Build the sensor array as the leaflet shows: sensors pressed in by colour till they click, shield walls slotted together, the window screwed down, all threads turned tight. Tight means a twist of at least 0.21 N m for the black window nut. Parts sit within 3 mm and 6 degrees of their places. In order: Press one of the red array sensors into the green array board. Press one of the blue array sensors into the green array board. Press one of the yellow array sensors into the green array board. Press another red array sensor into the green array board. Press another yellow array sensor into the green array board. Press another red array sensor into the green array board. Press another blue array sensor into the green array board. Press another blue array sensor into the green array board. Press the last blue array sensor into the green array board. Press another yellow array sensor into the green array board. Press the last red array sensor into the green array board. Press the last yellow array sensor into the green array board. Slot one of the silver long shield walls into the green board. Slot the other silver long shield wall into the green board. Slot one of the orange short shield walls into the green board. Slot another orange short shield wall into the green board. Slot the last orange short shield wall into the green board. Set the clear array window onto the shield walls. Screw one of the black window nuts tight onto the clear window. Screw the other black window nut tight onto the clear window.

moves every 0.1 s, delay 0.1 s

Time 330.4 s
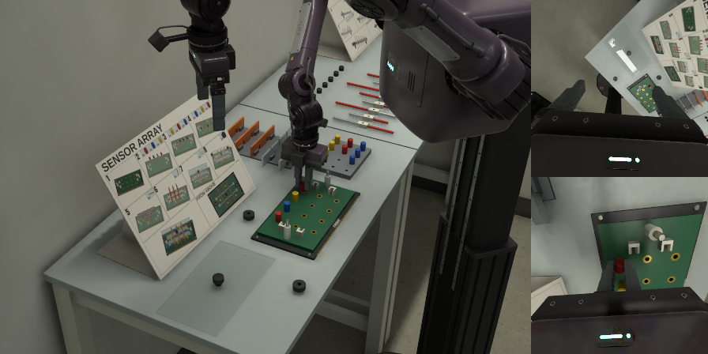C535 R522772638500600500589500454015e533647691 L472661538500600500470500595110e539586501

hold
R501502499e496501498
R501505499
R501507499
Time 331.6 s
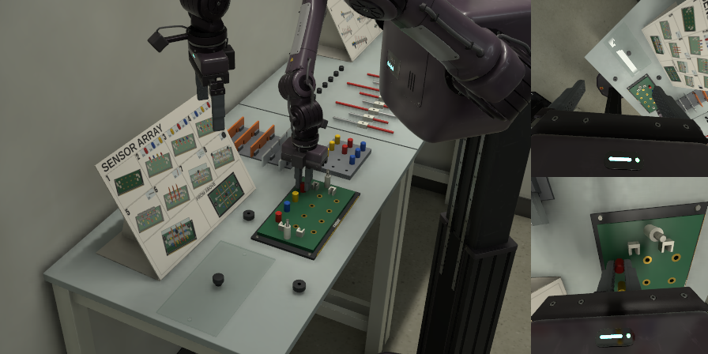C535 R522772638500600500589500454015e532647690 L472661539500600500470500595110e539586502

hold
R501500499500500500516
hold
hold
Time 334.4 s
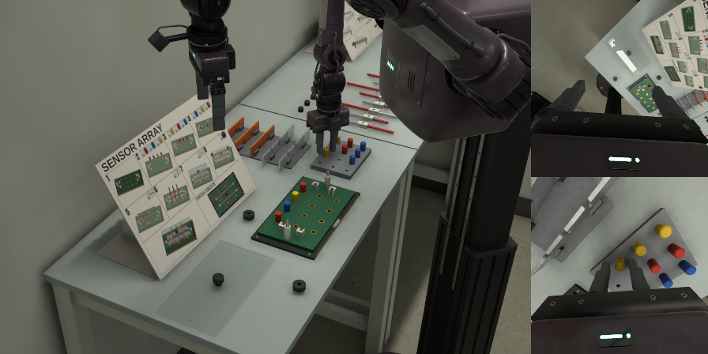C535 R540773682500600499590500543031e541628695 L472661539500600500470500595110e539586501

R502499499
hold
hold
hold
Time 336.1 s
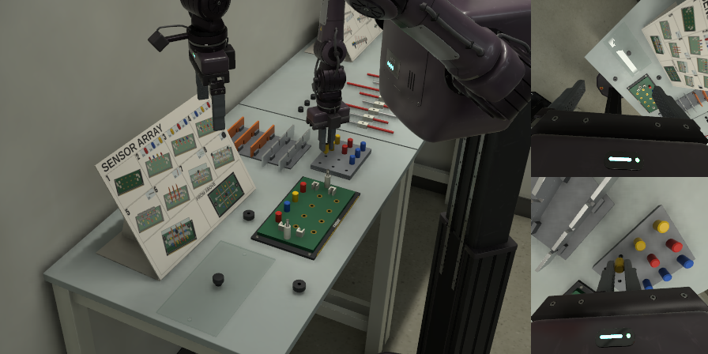C535 R539766679500600500592500539015e542622694 L472661539500600500470500595110e539586501

R488488456500514500500
R486496449500516500500
R486499448500516500500
R485500448500516500500
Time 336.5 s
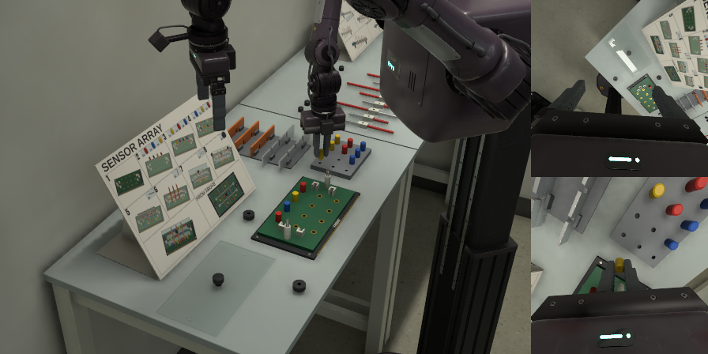C535 R533763658500600500599500517015e542627695 L472661538500600500470500595110e539586501

R485500448500517500500
R486500447500517500500
R486499447500517500500
R486499447500517500500
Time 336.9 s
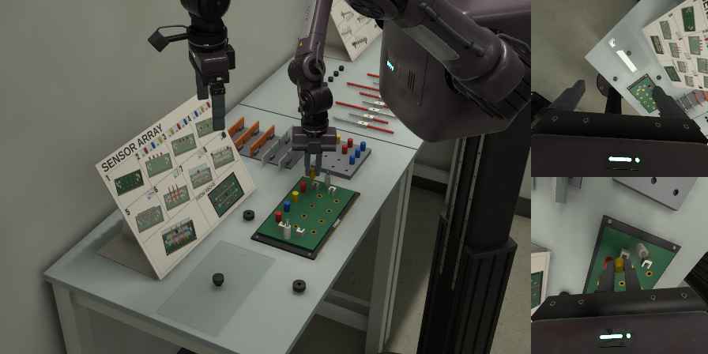C535 R526763635500600500600500491015e534642692 L472661538500600500470500595110e539586501

R486500447500517500500
R485500448501517500500e470544471
R485500448501517500500e468541465
R487503452500515500500
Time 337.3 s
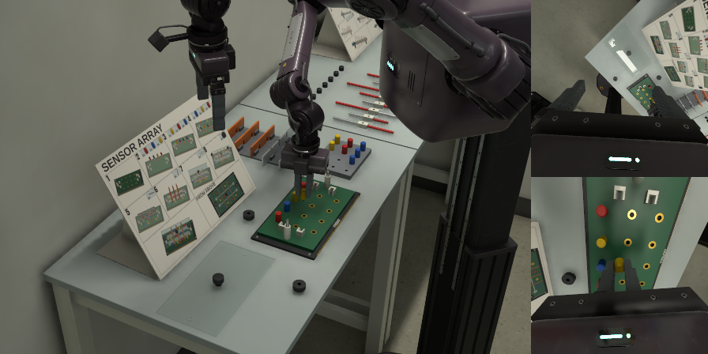C535 R519763612500600500594500466015e522661680 L472661538500600500470500595110e539586501

R491510461500513500500
R495513475500509500500
R499512489
R501507498
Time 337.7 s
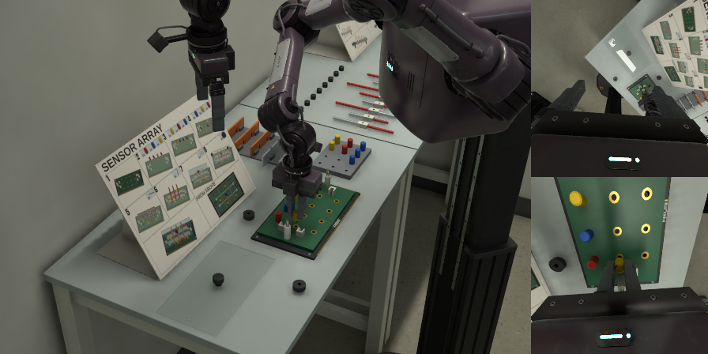C535 R516768600500600501589500454015e517671670 L472661538500600500470500595110e539586501

hold
hold
hold
R501500499
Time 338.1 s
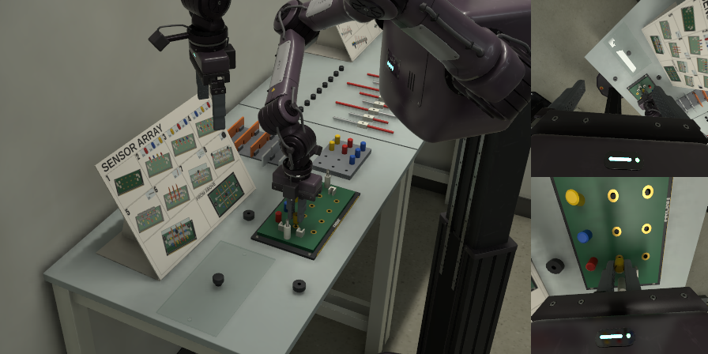C535 R516769600500600500589500454015e517671670 L472661539500600500470500595110e539586501

R501502499
R501504499
R502505499
hold
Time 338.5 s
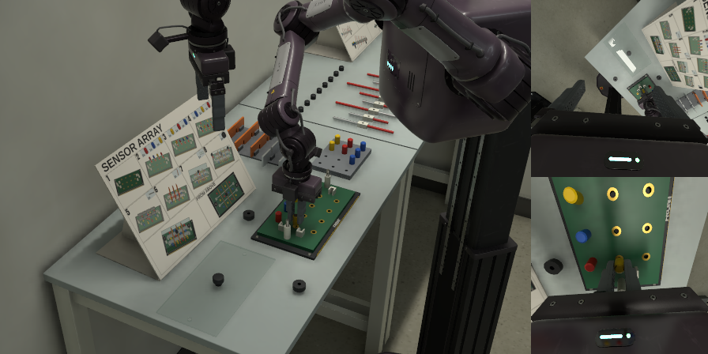C535 R516770600500600500589500454015e517671670 L472661538500600500470500595110e539586501

hold
R500502499
R499502500
R500503501
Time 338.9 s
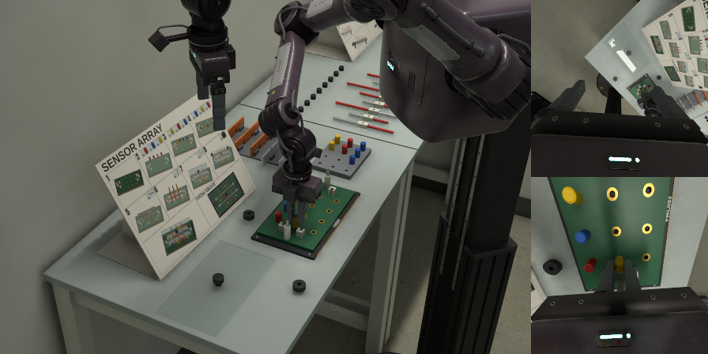C535 R516770600501600500589499454015e517671670 L472661538500600500470500595110e539586501

R501503502
R501504500
hold
R501500499
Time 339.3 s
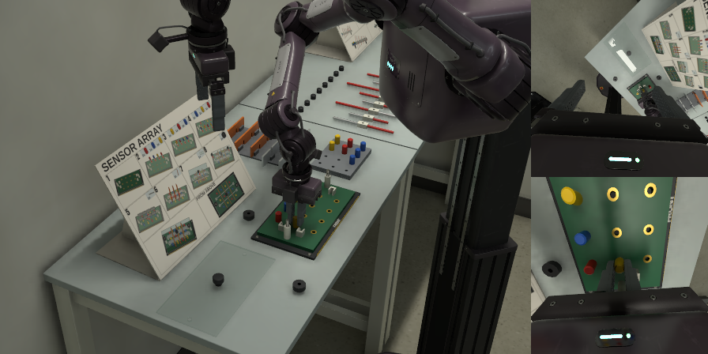C535 R516772600501600500589500454015e517672670 L472661538500600500470500595110e539586501

hold
hold
hold
R501502499
R501505499
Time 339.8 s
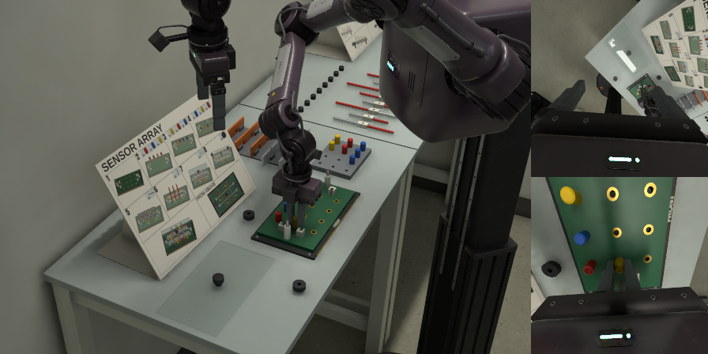C535 R516772600500600500589500454015e517672670 L472661538500600500470500595110e539586501

R501507499
R501508499
R501508499
hold
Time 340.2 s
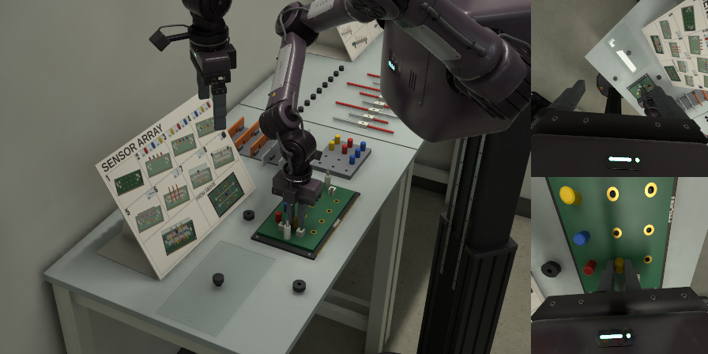C535 R516772600500600500589500454015e517672669 L473661539500600500470500595110e539586501

R501504499
R501500499
hold
hold
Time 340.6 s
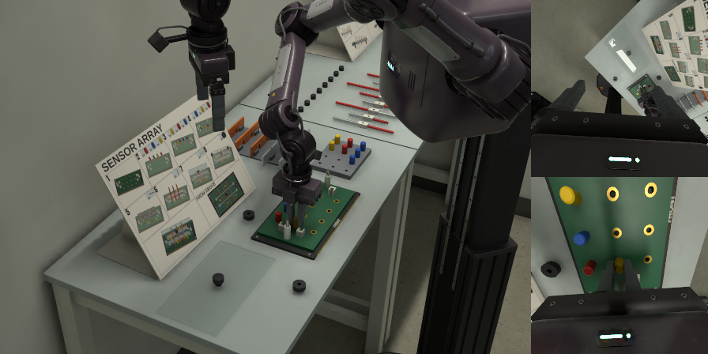C535 R516772600500600500589500454015e517672670 L472661538500600500470500595110e539586502

hold
hold
R501499499500500500516
hold
hold
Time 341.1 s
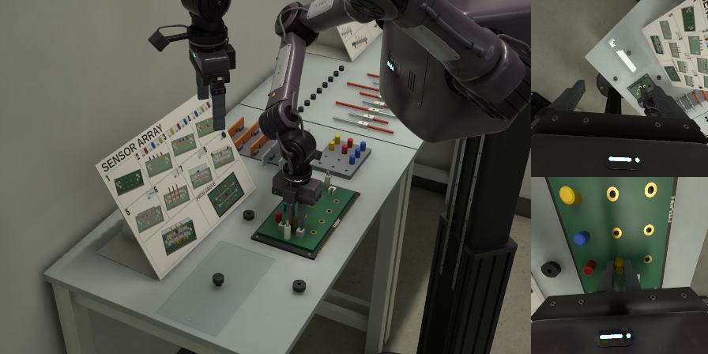C535 R516772600500600500589500454015e518672670 L472661538500600500470500595110e539586501

hold
hold
hold
R501498500
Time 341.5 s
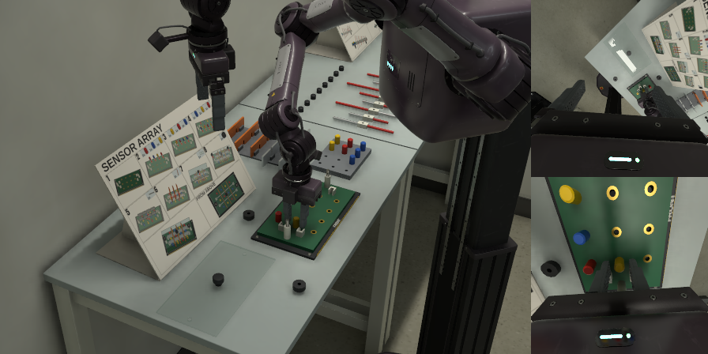C535 R516772600500600500589500454031e518672670 L472661538500600500470500595110e539586501

R501489500
R502478501
R506470510501497500500
R511469521501493500500
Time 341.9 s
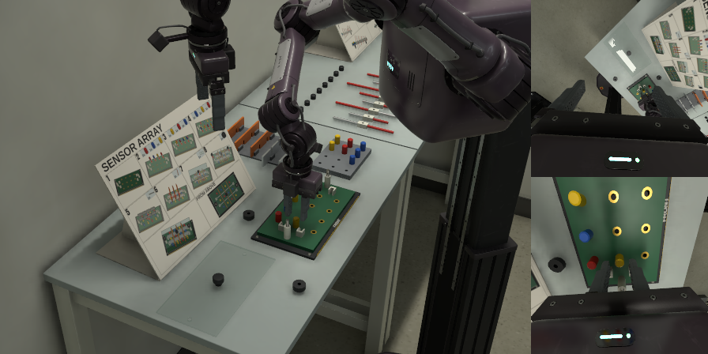C535 R517764602500600500590500456031e518668672 L472661538500600500470500595110e539586501

R516479534500490500500
R521492543500487500500
R523498547500486500500
R522499546500486500500
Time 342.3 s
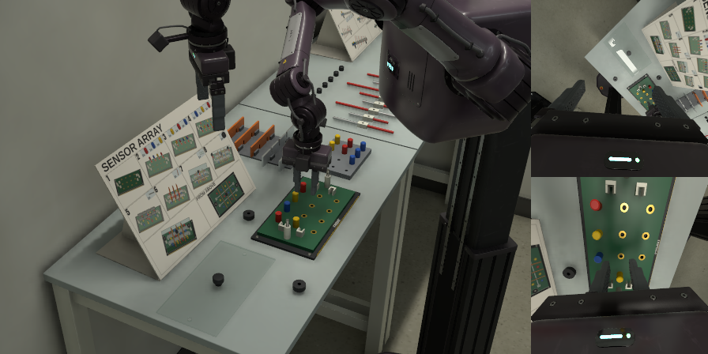C535 R524758620500600501596500473031e527653687 L472661539500600500470500595110e539586501

R522499545500485500500
R521499545500485500500
R521500545500486500500
R522500545500486500500
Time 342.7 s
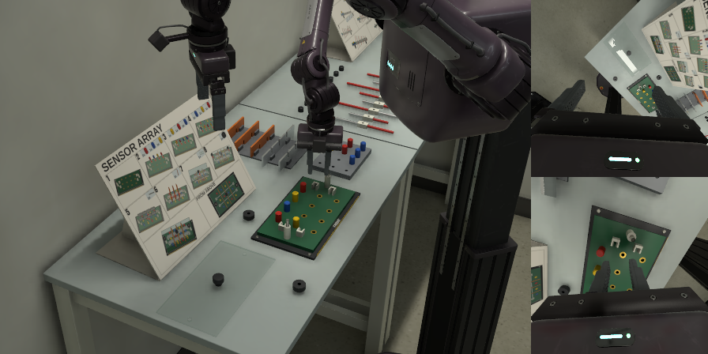C535 R533758640501600501600499494031e538634694 L472661538500600500470500595110e539586501

R522499546500485501500
R521499546499485501500
R521500546499486500500e511474499
R521500546500486500500e508481498
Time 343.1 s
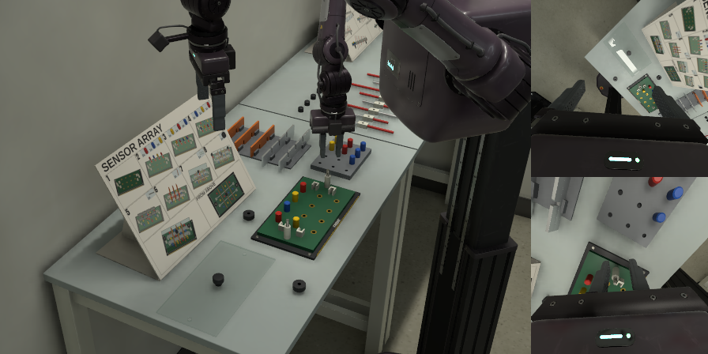C535 R542758661500600500599500516031e544620694 L472661538500600500470500595110e539586501

R521499546500486501500e506483498
R522500545500486500500e502490498
R520508541500487500500
R517515535500489500500
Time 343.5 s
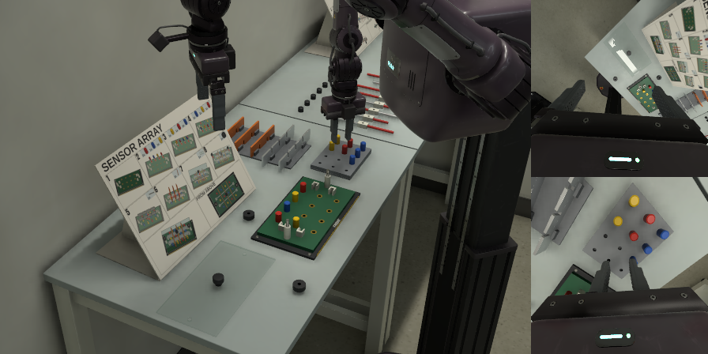C535 R551760681500600500593500536031e545616694 L472661538500600500470500595110e539586501

R511518521500493500500
R505516507
R501509500
R501502499
